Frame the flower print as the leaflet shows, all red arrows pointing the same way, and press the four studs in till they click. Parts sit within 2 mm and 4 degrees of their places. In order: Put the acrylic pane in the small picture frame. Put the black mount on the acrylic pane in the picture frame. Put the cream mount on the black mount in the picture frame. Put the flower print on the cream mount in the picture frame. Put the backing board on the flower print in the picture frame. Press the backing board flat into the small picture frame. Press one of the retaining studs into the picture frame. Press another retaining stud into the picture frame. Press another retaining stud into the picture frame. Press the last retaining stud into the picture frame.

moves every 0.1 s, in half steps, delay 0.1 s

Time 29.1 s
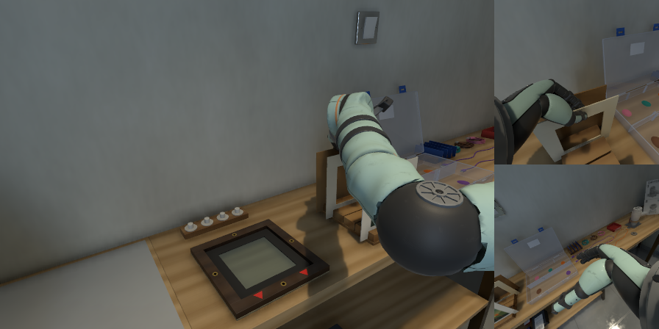C521 R686517400419558513530522593081t513490603i518589604m503590605e781511389 L557563421556577531548500412000t513468605i518456605m504456605e539544314

Lt501490496i499506498m500501499
Lt502486494i499508496m500503498
Lt501488495m500504498
Li499509496m500505498
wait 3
L502476498
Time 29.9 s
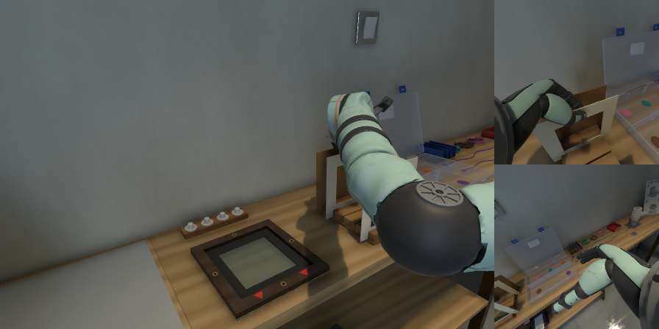C521 R686517400419558513530522593081t513490603i518589604m503590605e781511389 L557563421556576531548500412000t512467604i516457605m503456605e539544314

L499454496
L480450484
L458454474
L439464463
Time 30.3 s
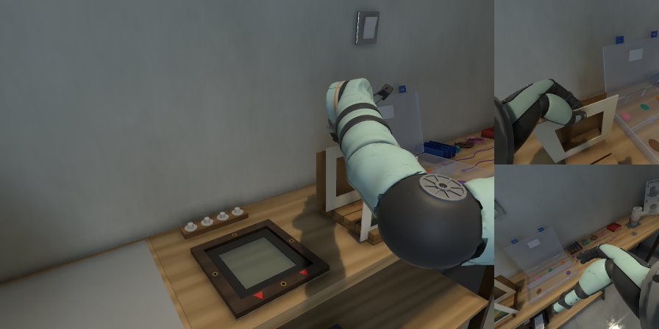C521 R686517400419557513530522593081t513490603i518589604m503590605e781511389 L555556420556577531548500412000t512467604i516457605m503457605e539543314

L427472455500498500500
L422482446504496503500
L423488440505492505500
L428498435507486507500
